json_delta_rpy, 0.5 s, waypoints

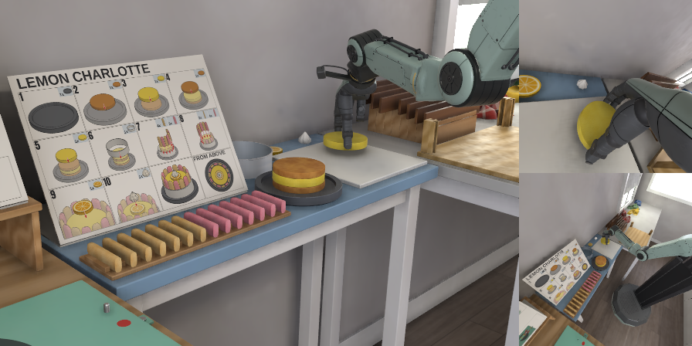R 329 -637 46, 0 0 -100, -1 -100 0, 101, tips 20 -7 149, 31 114 151, 8 114 150, -14 49 74. Base. Camera 548 978 486, -1 -95 -32, -100 0 2

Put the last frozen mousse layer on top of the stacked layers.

{"arm": {"position": {"x": 46.6, "y": 103.4, "z": 39.2}, "grip": 0.75, "thumb": {"thumb_x": -0.1, "thumb_y": 8.3, "thumb_z": 2.3}, "index": {"index_x": -0.2, "index_y": -4.3, "index_z": 0.7}, "middle": {"middle_x": -0.1, "middle_y": -5.1, "middle_z": 0.0}, "ring": {"ring_x": 0.0, "ring_y": 1.9, "ring_z": -5.9}}, "base": {"forward": -0.1, "left": 0.0, "turn_left": 0.0}}
